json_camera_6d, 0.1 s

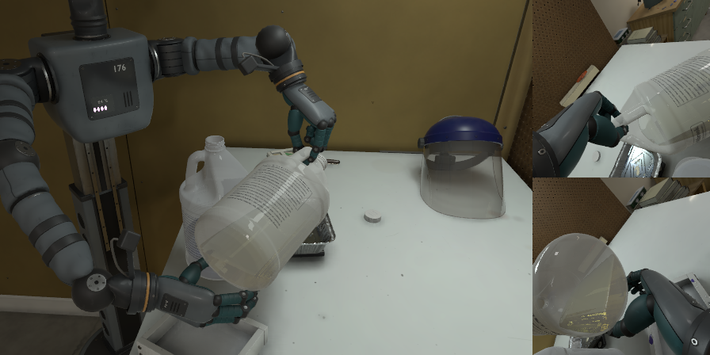R -55 164 755, 59 -22 78, 74 53 -41, 74, tips 17 2 124, 20 92 125, 4 90 125, -12 91 122, -27 92 108. L 74 -34 833, -8 90 42, -82 -30 48, 0, tips 16 -41 123, 17 -50 122, 6 -45 63, -10 -43 55, -22 -42 51. Camera 643, 1 -88 -48
{"right": {"position": [-0.055, 0.164, 0.755], "rotation": [0.314, -0.821, -0.477, 0.744, 0.525, -0.414], "gripper": 0.074, "thumb": [0.017, 0.002, 0.124], "index": [0.020, 0.092, 0.125], "middle": [0.004, 0.090, 0.125], "ring": [-0.012, 0.091, 0.122], "little": [-0.027, 0.092, 0.108]}, "left": {"position": [0.074, -0.034, 0.833], "rotation": [-0.561, 0.307, -0.769, -0.824, -0.299, 0.482], "gripper": 0.000, "thumb": [0.016, -0.041, 0.123], "index": [0.017, -0.050, 0.122], "middle": [0.006, -0.045, 0.063], "ring": [-0.010, -0.043, 0.055], "little": [-0.022, -0.042, 0.051]}}

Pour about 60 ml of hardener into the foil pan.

{"right": {"position": [-0.052, 0.161, 0.759], "rotation": [0.288, -0.811, -0.510, 0.734, 0.528, -0.426], "gripper": 0.070, "thumb": [0.022, 0.004, 0.124], "index": [0.022, 0.088, 0.125], "middle": [0.004, 0.091, 0.125], "ring": [-0.012, 0.092, 0.122], "little": [-0.027, 0.093, 0.108]}, "left": {"position": [0.070, -0.050, 0.806], "rotation": [-0.599, 0.339, -0.725, -0.799, -0.304, 0.519], "gripper": 0.000, "thumb": [0.027, -0.080, 0.097], "index": [0.023, -0.026, 0.111], "middle": [0.006, -0.045, 0.063], "ring": [-0.010, -0.043, 0.056], "little": [-0.021, -0.041, 0.051]}}
